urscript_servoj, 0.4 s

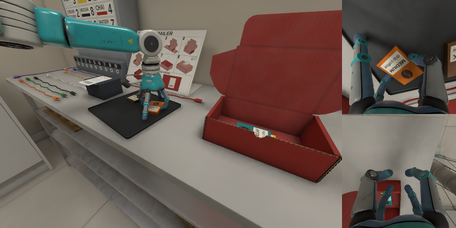R joints 73 57 -66 109 -93 90 111, 439 -219 943, 0 0 -100, -71 71 0, 40, tips 0 -26 123, 26 0 123, 0 27 123, -26 0 123. L joints 53 56 -59 87 -106 82 146, 497 334 815, 1 0 -100, -29 96 0, 52, tips 0 34 123, 85 0 118, 0 -32 122, -81 0 119. Torso joints 439. Base. Head 31 32. Camera 153 47 1055, 73 45 -52, 52 -85 0
servoj([1.2791, 0.9993, -1.1517, 1.8951, -1.6147, 1.5718, 1.9318]) # right
rq_move(174) # right
set_thumb([0.000, -0.026, 0.123]) # right
set_index([0.026, 0.000, 0.123]) # right
set_middle([0.000, 0.027, 0.123]) # right
set_ring([-0.026, 0.000, 0.123]) # right
servoj([0.9336, 0.9771, -1.0227, 1.5165, -1.8509, 1.4334, 2.5461]) # left
rq_move(149) # left
set_thumb([0.000, 0.034, 0.123]) # left
set_index([0.085, 0.000, 0.118]) # left
set_middle([0.000, -0.032, 0.122]) # left
set_ring([-0.081, 0.000, 0.119]) # left
set_torso([0.439])
set_base([0.000, 0.000, 0.0000])
set_head([0.5493, 0.5507])

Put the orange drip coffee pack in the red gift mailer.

servoj([1.2793, 0.9986, -1.1520, 1.8934, -1.6147, 1.5719, 1.9309]) # right
set_middle([0.000, 0.027, 0.124]) # right
servoj([1.0409, 1.0404, -0.9700, 1.6265, -1.7487, 1.5785, 2.5119]) # left
rq_move(179) # left
set_thumb([0.000, 0.020, 0.119]) # left
set_index([0.085, 0.000, 0.117]) # left
set_middle([0.000, -0.013, 0.116]) # left
set_ring([-0.076, 0.000, 0.122]) # left
set_head([0.5467, 0.5507])
